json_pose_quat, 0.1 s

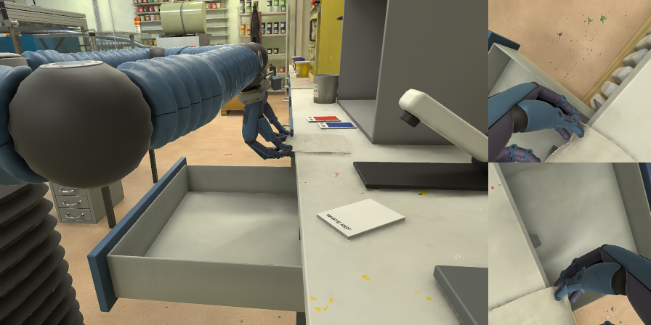R 753 292 865, 70 31 -64, -59 -26 -77, 0, tips 15 34 144, 24 47 143, 6 46 143, -10 42 138. L 759 427 867, 76 -11 -65, 64 -9 76, 0, tips 15 -36 143, 23 -49 143, 7 -47 143, -10 -42 138. Camera 748 -465 1111, -12 93 -35, 99 12 -3
{"right": {"position": [0.753, 0.292, 0.865], "rotation": [0.353, -0.759, 0.495, -0.233], "gripper": 0.000, "thumb": [0.015, 0.034, 0.144], "index": [0.024, 0.047, 0.143], "middle": [0.006, 0.046, 0.143], "ring": [-0.010, 0.042, 0.138]}, "left": {"position": [0.759, 0.427, 0.867], "rotation": [0.318, 0.686, 0.593, 0.275], "gripper": 0.000, "thumb": [0.015, -0.036, 0.143], "index": [0.023, -0.049, 0.143], "middle": [0.007, -0.047, 0.143], "ring": [-0.010, -0.042, 0.138]}}

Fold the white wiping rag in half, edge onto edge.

{"right": {"thumb": [0.016, 0.051, 0.141], "index": [0.021, 0.037, 0.138], "middle": [0.006, 0.042, 0.140]}, "left": {"rotation": [0.318, 0.686, 0.593, 0.276], "thumb": [0.016, -0.049, 0.142], "index": [0.022, -0.041, 0.139], "middle": [0.006, -0.043, 0.140]}}
